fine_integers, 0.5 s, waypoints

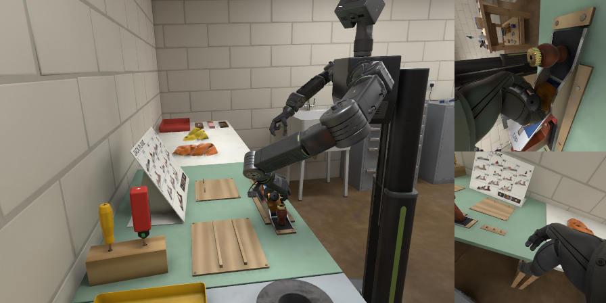R 348 -282 1027, -3 38 -93, 100 9 0, 32, tips 12 17 104, 20 62 105, 5 62 106, -8 34 56, -18 34 49. L 373 244 918, 18 -68 -71, 98 7 18, 41, tips 18 -13 104, 20 -67 105, 4 -66 106, -8 -35 49, -18 -34 44. Base. Camera 381 1232 1357, 15 -95 -27, -99 -14 -3
34767,-28208,102672,-19157,-20854,-3726,3238,1246,1667,10430,1983,6159,10530,506,6170,10557,-843,3419,5551,-1847,3367,4927,37262,24402,91823,17087,17051,-4997,4072,1836,-1322,10432,2016,-6702,10547,437,-6606,10552,-838,-3505,4887,-1830,-3397,4433,0,0,0

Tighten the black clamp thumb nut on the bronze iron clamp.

34761,-28206,102679,-19153,-20852,-3740,3277,1173,1642,10430,1980,6109,10527,503,6156,10555,-843,3422,5564,-1799,3338,4842,37219,24414,91846,16766,17444,-5137,4123,1336,-1222,10432,2016,-6602,10547,537,-6606,10552,-835,-3449,5462,-1816,-3303,4705,-3,9,2
